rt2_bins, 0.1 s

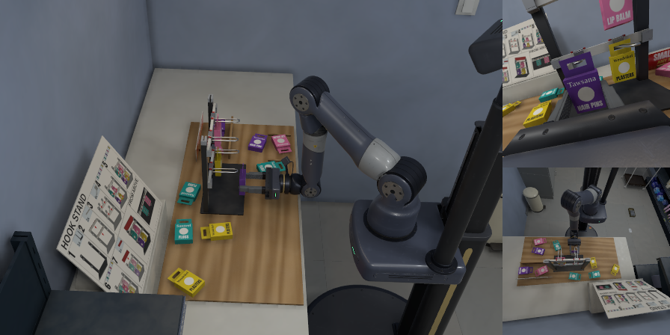R 519 -172 86, 100 -1 0, -1 -100 1, 55. Base. Camera 498 1147 1277, 0 -76 -65, -100 -2 3

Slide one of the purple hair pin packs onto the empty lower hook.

0 130 128 128 129 127 129 132 128 128 128
